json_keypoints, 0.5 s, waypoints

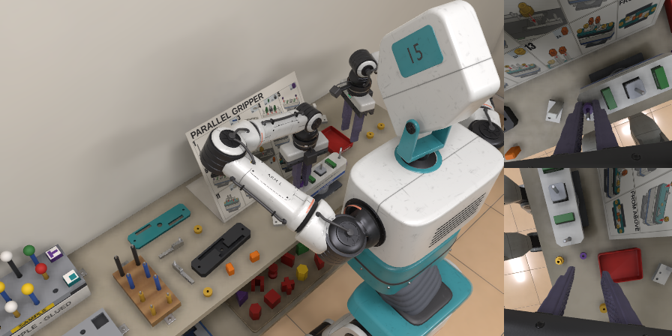R 410 -180 981, -1 0 -100, 96 -27 -1, 47. L 367 55 945, 0 -1 -100, -18 -98 1, 17. Base. Camera -320 747 2070, 54 -40 -74, -60 -80 0
{"right": {"points": [410.8, -180.6, 1101.2, 377.8, -171.5, 981.4, 442.1, -189.3, 980.9]}, "left": {"points": [366.9, 56.1, 1065.1, 364.1, 37.3, 945.2, 370.7, 73.2, 945.0]}, "base": [0.0, 0.0, 0.000]}

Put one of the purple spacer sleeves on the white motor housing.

{"right": {"points": [409.8, -180.4, 1102.2, 383.2, -173.0, 982.3, 434.9, -187.3, 982.0]}, "left": {"points": [367.2, 56.3, 1060.5, 364.0, 30.6, 940.8, 372.9, 79.3, 940.3]}}
